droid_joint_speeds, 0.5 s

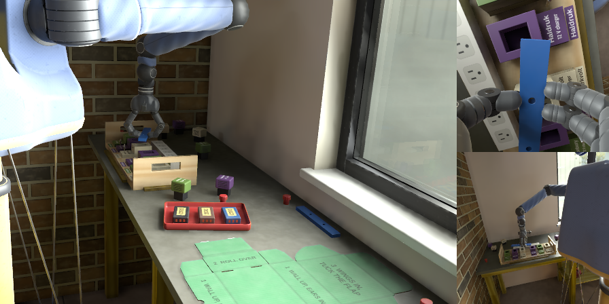R joints 95 17 -113 107 -67 0 54, 660 31 968, -2 2 -100, -57 82 3, 24, tips 0 -25 157, 15 21 159, -15 22 160. Torso joints 846. Base. Camera -875 -1302 1518, 82 50 -28, 53 -84 6

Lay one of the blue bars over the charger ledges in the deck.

[-0.02, -0.31, -0.02, -0.19, 0.03, 0.06, -0.48, 0.94, 0.000, 0.000, 0.000, 0.000, 0.000, 0.000, 0.000, 0.000, 0.000, 0.002, 0.000, 0.000, 0.000]
